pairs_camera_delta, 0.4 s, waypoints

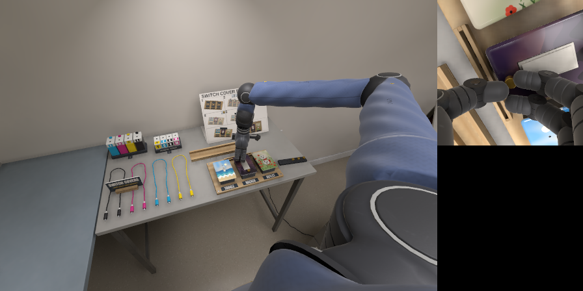R 113 61 980, -1 73 69, -15 68 -72, 0, tips 0 -13 158, 15 13 161, -15 5 157. Base. Head -32 43. Camera 1638, 0 -73 -69

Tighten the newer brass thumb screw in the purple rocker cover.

position x=+3 y=-4 z=+4 rotation rx=+0.0 ry=+32.3 rz=+30.5 thumb thumb_x=+0 thumb_y=+6 thumb_z=-4 index index_x=+0 index_y=-7 index_z=-3 middle middle_x=+0 middle_y=+0 middle_z=+0
